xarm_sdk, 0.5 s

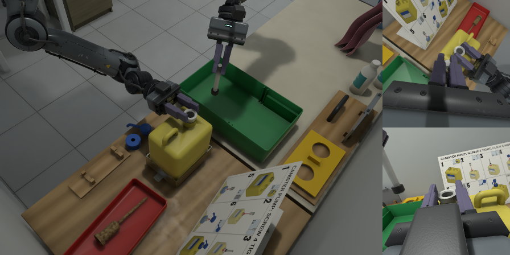R 477 -126 211, 98 13 18, 13 -99 -1, 36. L 477 -32 316, 42 -57 -70, -81 -59 0, 10. Base. Camera 849 -504 887, -40 42 -82, 65 75 7
right.set_servo_cartesian([477.0, -125.6, 210.6, -2.3, -79.7, -170.1])
right.set_gripper_position(325)
left.set_servo_cartesian([476.9, -32.1, 316.4, 179.7, -45.2, -53.7])
left.set_gripper_position(95)
base.move(0.0, 0.0, 0.0)

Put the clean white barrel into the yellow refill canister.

right.set_servo_cartesian([476.8, -125.1, 198.7, -2.5, -79.9, -169.9])
right.set_gripper_position(452)
left.set_servo_cartesian([476.8, -32.2, 316.8, 179.7, -45.2, -53.7])
left.set_gripper_position(0)
base.move(0.2, -0.1, 0.0)
